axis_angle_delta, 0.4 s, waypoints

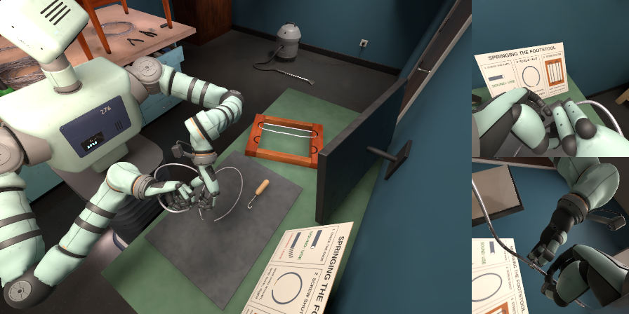R 483 -31 320, 85 -9 -51, 48 52 71, 0, tips 14 35 91, 16 45 91, 5 38 53. L 475 -8 303, -24 -62 -75, -94 -4 33, 6, tips 15 -26 91, 15 -53 92, 5 -36 62. Base. Camera 725 -188 834, -37 54 -76, 82 57 1

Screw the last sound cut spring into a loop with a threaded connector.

right position: 0.0 0.0 0.4; rotation: 0.31 -0.83 0.46 10.0; thumb: 0.5 2.2 -1.8; index: 0.5 -2.1 -1.8; middle: 0.0 0.0 0.0
left position: -0.1 0.2 0.4; rotation: 0.83 0.48 -0.28 3.2; gripper: 0.8; thumb: 0.0 0.2 0.0; index: 0.0 -0.1 0.0; middle: 0.0 0.0 -0.1
base: 0.0 -0.1 0.0
